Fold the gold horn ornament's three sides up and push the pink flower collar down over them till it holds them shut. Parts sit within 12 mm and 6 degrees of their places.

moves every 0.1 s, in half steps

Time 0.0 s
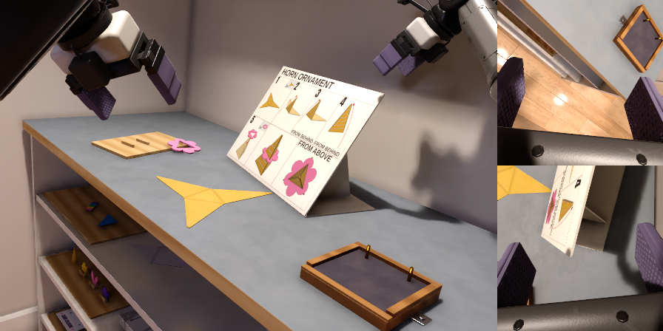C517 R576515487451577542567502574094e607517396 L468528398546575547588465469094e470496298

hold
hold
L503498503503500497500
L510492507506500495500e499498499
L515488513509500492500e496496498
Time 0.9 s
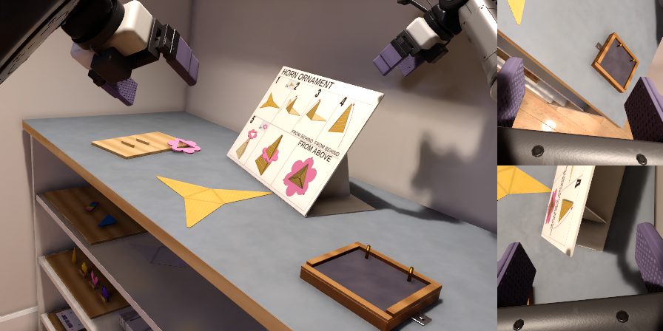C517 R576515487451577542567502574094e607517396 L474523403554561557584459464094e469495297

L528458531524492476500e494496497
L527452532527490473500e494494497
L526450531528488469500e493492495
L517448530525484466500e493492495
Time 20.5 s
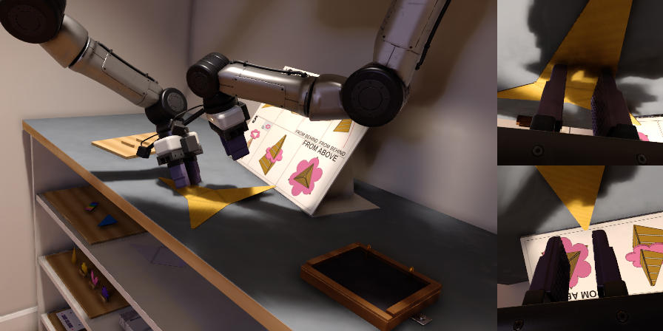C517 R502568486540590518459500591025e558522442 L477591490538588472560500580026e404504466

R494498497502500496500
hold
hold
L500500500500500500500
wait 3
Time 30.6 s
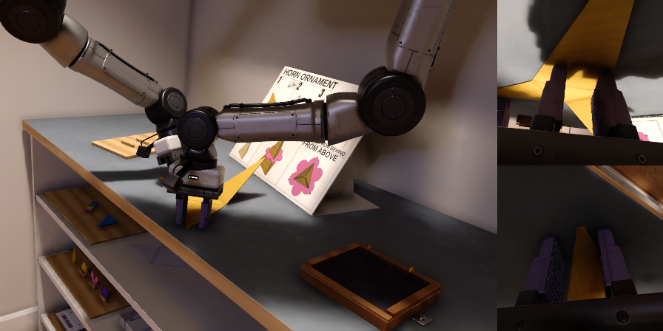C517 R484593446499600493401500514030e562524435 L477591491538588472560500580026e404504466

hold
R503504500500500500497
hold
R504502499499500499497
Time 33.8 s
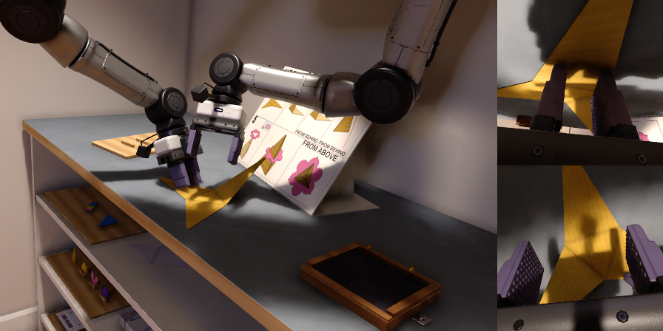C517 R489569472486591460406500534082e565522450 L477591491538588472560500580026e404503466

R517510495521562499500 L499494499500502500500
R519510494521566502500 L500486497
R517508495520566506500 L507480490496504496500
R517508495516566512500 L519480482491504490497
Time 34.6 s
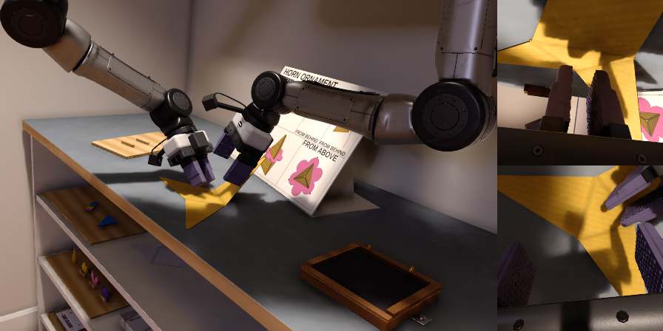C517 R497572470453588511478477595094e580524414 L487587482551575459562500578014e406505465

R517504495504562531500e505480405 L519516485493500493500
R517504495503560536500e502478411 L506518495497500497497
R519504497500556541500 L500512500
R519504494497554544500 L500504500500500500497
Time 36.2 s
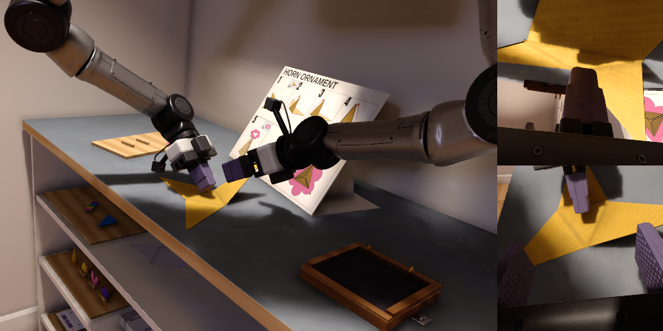C517 R505569467432550554562500579094e585515385 L488587481553574458562500578000e408507464

R497446497502496493500e487486471 L484482512507502507500
R492460494506488483500e481490477 L471494524511502515500
R486482491511480471497e470494482 L459508535515500519500
R481506485514474460500e466498490 L455514536518500519500
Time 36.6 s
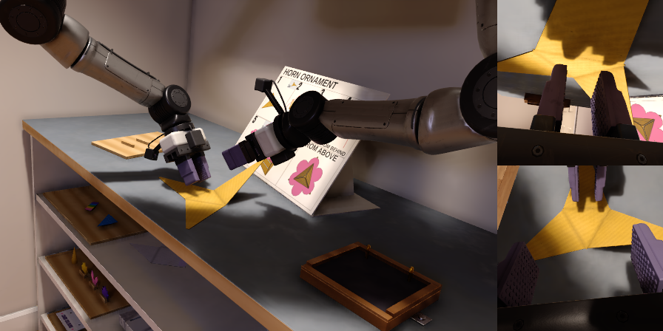C517 R504562466435557550554488583087e581513380 L483587485545581463563500578026e404504466

R478520482515468454497e469502502 L459514532516500518500
R480526481515464454500 L474516522511500515500
R481526482513460455497 L488518511
R480528481510458455500 L497512503
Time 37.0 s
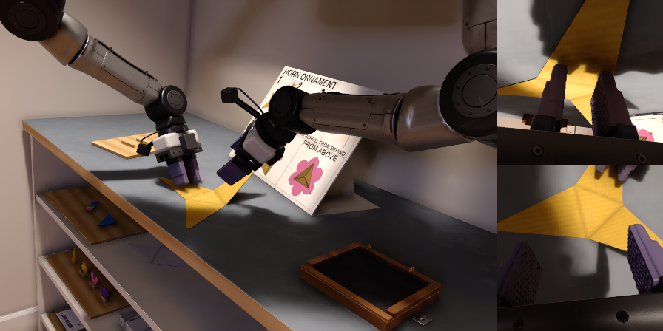C517 R499568462446574540517463591081e575514381 L476590490537588470563500578026e403503467

R480526481509458456497
R480526481506456459500
R480526481504452461497e495522545
R480526481503450462500e497522549
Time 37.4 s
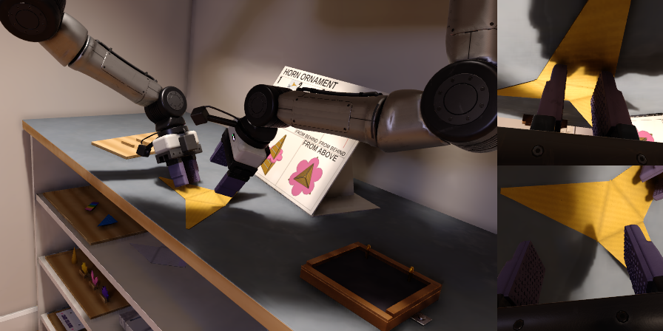C517 R494573457459587528474459588075e572517388 L476591490537588470563500578026e404503467

R480524481502450463497e492520551
R480524481500450467500
R481524479498448469497
R481524479494446470500
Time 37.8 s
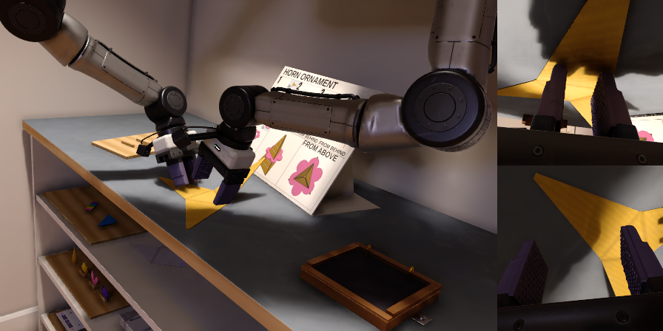C517 R490579453474595515434471569069e570521399 L476590490537588470563500578026e403503467

R481524479493446471497
R480522481491446473500
R481524479488446475497e471508560
R480524481487448480500
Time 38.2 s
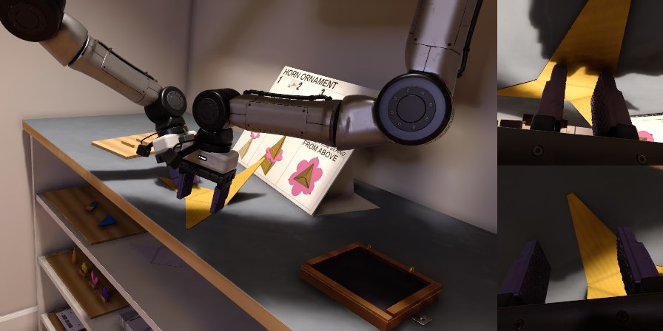C517 R486584449490599501408490538063e564523411 L476590490537588470563500578026e404503467

R484528485487452482497
R488532487489464488500
R492536491493478493497
R499532496496490496500
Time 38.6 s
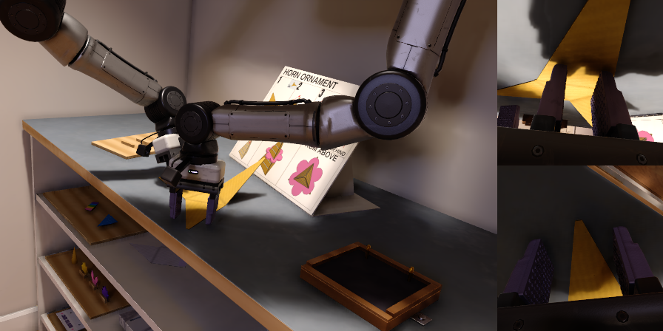C517 R484591446499600494401500515057e558524419 L476591490537588470563500578026e404503467

R499524499497498500497
R500512500
R500504500500500500497
hold
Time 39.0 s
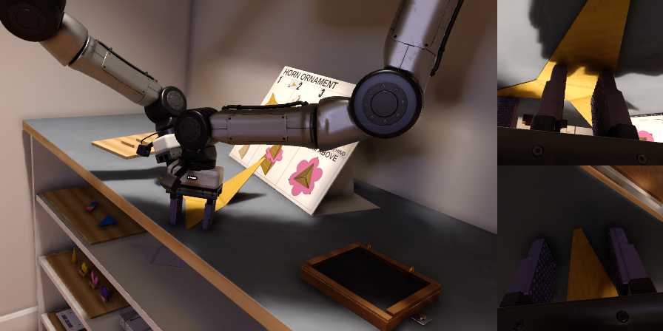C517 R483593446499600493401500515051e556523420 L476590490537588470563500578026e404503467

hold
hold
R500502500500500500497
hold
R503500500500500500497
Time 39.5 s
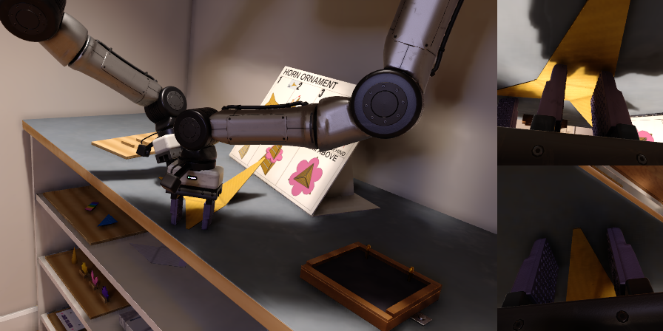C517 R483593446499600493401500515048e556523420 L476591490537588470563500578026e404503467

hold
R501500499500500500497
L500500500501500501500
R500500500500502500497
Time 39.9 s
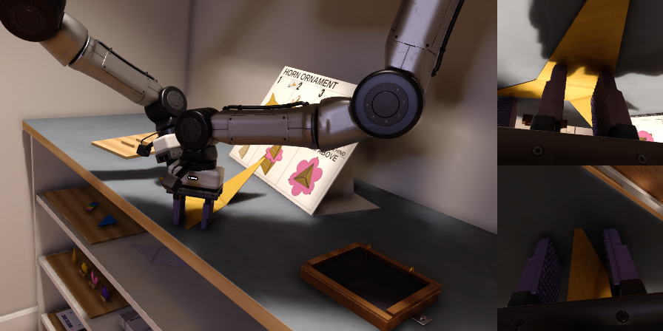C517 R484593446499600493401500515042e557523420 L476590490537588470563500578026e404503467

hold
R500500500500500500497
hold
R500500500500500500497
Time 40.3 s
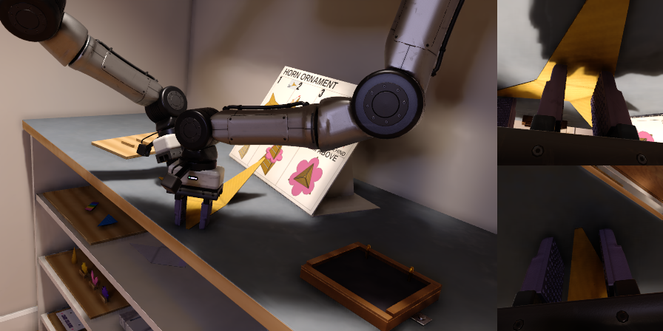C517 R484593446499600493401500515036e557523419 L476590490536588470563500578026e404503467

hold
R499500501500500500497
hold
R500500500500500500497
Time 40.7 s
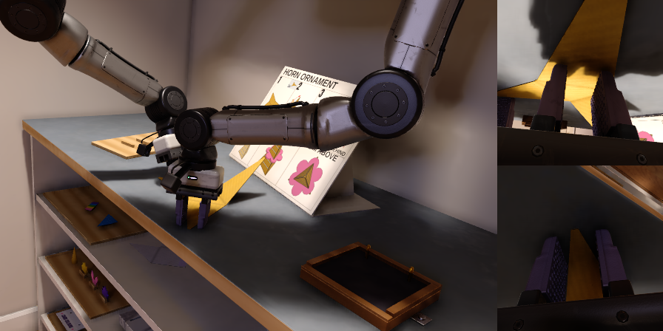C517 R483593446499600493401500515030e556523420 L476590490536588470563500578026e404503467

hold
hold
R500490500497500500497
R500476503
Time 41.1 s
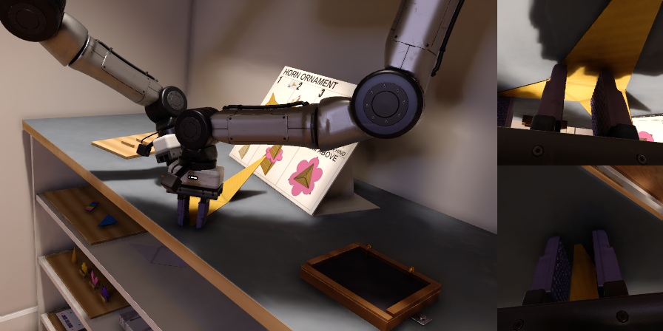C517 R484593446499600493401500515025e557523419 L476591490536588470563500578026e404503467

R501464507494500500500
R502454511490500501500
R502452517489500502500e507502513
R503454521486500502500e503502519
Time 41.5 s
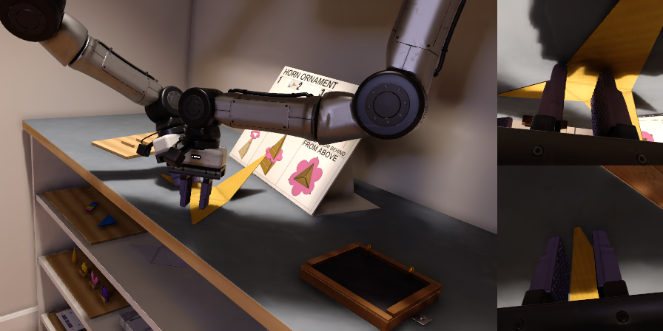C517 R484583448498599486401500515025e558524420 L476591490536588470563500578026e404503467

R505456526486500502500e498502521
R503458530484500504500
R504464534483500502500
R507468540483500502500
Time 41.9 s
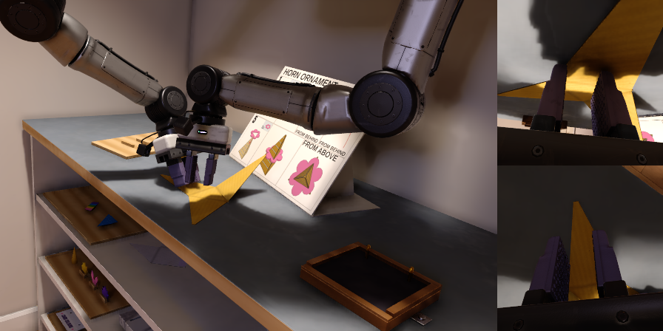C517 R485575455496597475401500515025e557524425 L476591490536588470563500578026e403503467

R507472543481500503500
R507476543480500502500
R505482544479500503500
R507486546479500503500
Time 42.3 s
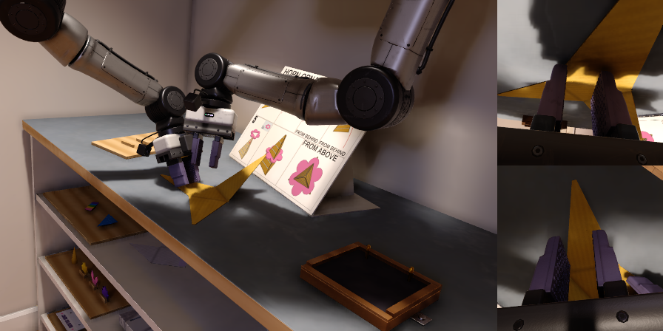C517 R486569464494592461401500515025e554523433 L476591490536588470563500578026e403503467

R508490544480500502500
R505494538483500502500
R503498521
R501500507499500501517
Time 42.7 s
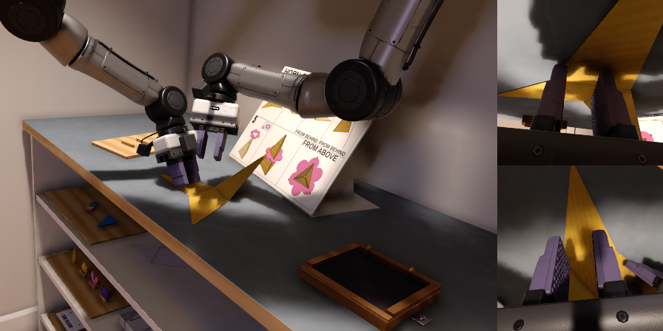C517 R487568472492587450401500515025e551522440 L476590491536588470563500578026e403503467

R501502499500500500500
hold
hold
hold
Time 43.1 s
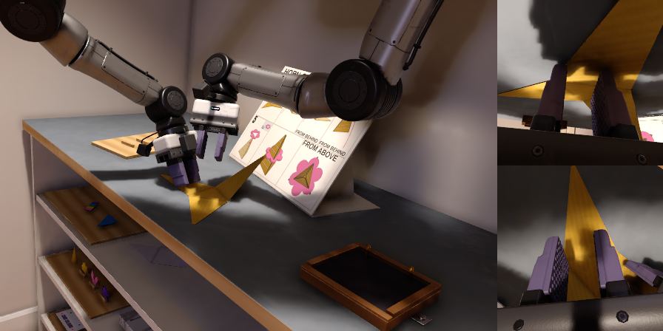C517 R487568472492586450401500515032e552522440 L476590490536588470563500578026e403503467

R500500500
hold
hold
R500500500500500500540
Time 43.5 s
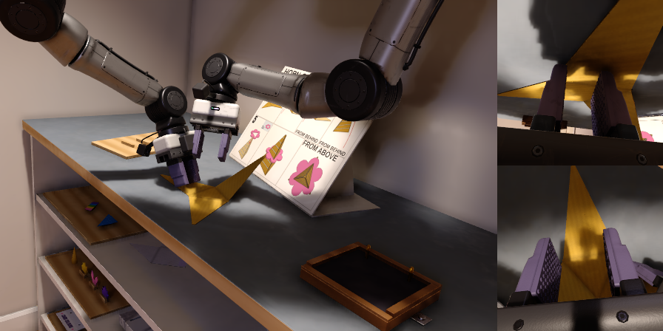C517 R487568472492587450401500515046e552522440 L476591490536588470563500578026e403503467

R503502500504508499540
R506504500510520496540
R510506496516536496535
R513508493520552498500 L500498500500500500497
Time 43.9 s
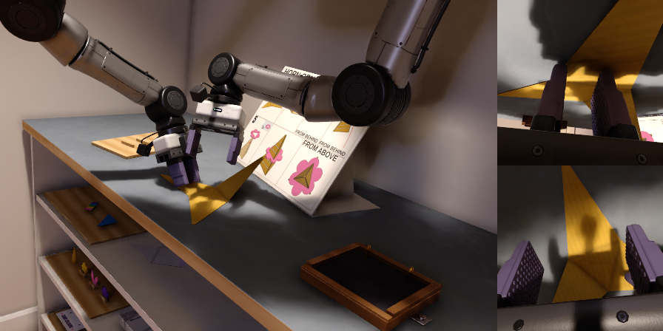C517 R489569472485591460406500535082e554523435 L476590490536588470563500578026e403503467

R517510492521562499500 L500494500
R519510494521564502500 L503488497499500499500
R517508495520566506500e525500415 L513484488495500491497
R517506495517566509500 L528482477489500485500
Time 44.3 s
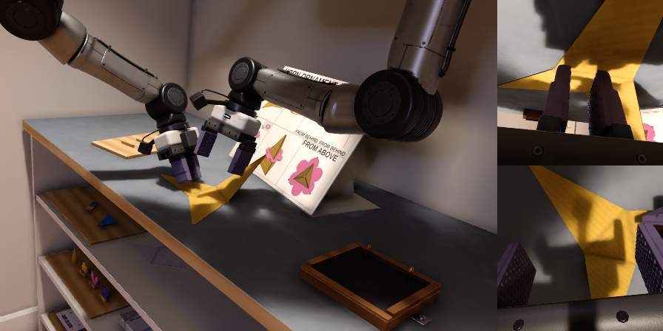C517 R493571471469594485434489574094e559524417 L478588489540586468563500578020e403502467

R517508495514566515500 L540486466482500481497
R517508495510566520500 L547492462481500477500
R519506494509564524500 L540502466485500481497
R519506494506564527500 L529510476491500487500
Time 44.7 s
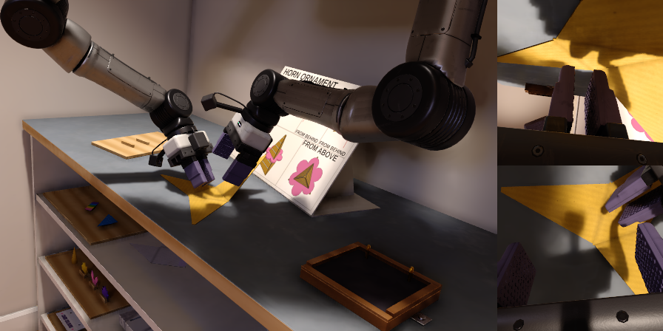C517 R497572469453588511478477595094e560520397 L487587482551575459563500578014e406506465

R517504495504562531500 L516516488495500494497
R519504497503560536500 L506518495
R519504497500556541500e508474447 L500512500500500500497
R517504495498554545500e519480458
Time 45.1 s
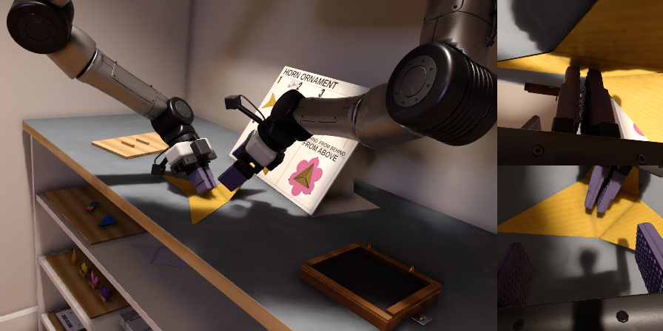C517 R501573469441573535527478594094e560514383 L488590480553574457563500578006e409508464

R519502494497550547500e530486467 L500500500500500500497
R519502494495546548500 L500500500
R516500494495536542500
R513500496496526534500
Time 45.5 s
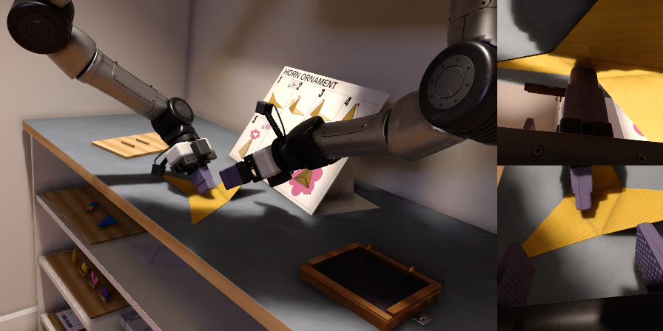C517 R504573467433554552559496580094e568512378 L488590481553574457563500578000e409508464

R507500499498514521500
hold
hold
hold
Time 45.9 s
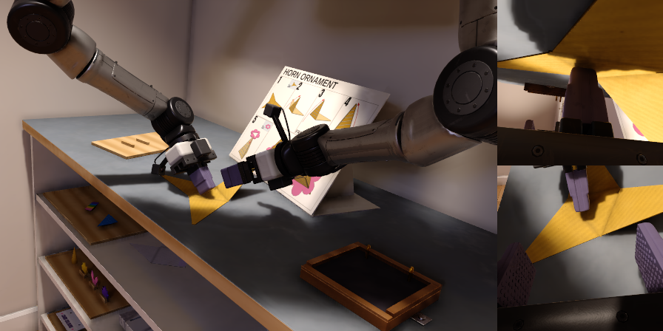C517 R505573467432550554563500578094e573513379 L488590481553574457563500578000e409508464

hold
R500488500500500500497 L500490500500500500526
R500472500 L499482501
R496454498502498496500 L491480508503500503500
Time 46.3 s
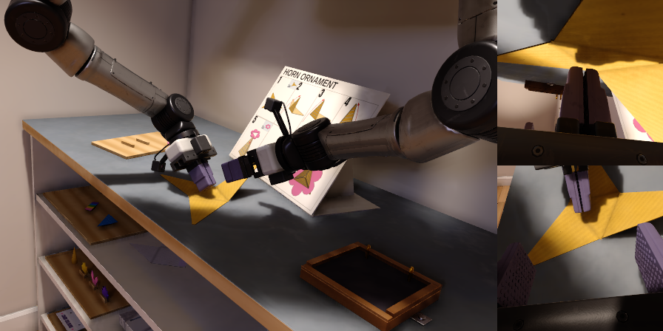C517 R505569467432550554562500578094e571512377 L488587481552574457563500578006e408507464

R496444498503496492496 L482484516505500509500
R493458495506488480500 L468494530511498515500
R488482492510480469500 L459508541515498519500
R484506488513474461500 L459512544518498519500
